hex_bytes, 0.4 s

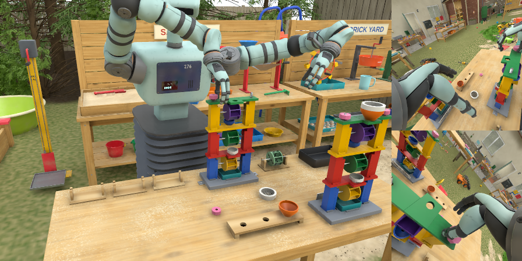R 85 263 962, -1 100 1, 30 1 -95, 48, tips 14 6 105, 18 66 106, 3 67 105. L 373 212 1001, -49 87 10, 21 0 98, 81, tips 13 10 103, 18 -89 104, 3 -90 105. Base. Camera 594, 0 37 93, 100 -1 0

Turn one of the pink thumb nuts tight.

70587F8068017F361E87B7F38317F58008008008008008007FA7F3801800800800000800800800800800800800800800800800800
